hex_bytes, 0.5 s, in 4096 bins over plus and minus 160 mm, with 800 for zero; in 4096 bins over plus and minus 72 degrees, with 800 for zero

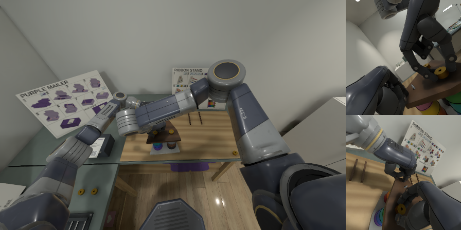R -87 477 326, 0 100 1, 50 -1 87, 19, tips 15 28 124, 24 63 126, 6 63 125, -10 43 56, -22 42 51. L -62 487 423, 58 81 -7, -81 58 9, 0, tips 21 -44 80, 17 -48 124, 6 -44 75, -10 -40 66, -23 -38 59. Base. Camera 642, 0 73 68, 100 0 0

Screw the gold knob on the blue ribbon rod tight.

80680E8018027FC35CAAE7FD7CD7FF7F48668017FF8658028017EA84E8007F38387FE8077FE800800800FFF8008008007F27E880F800800800800800800800800800800800800
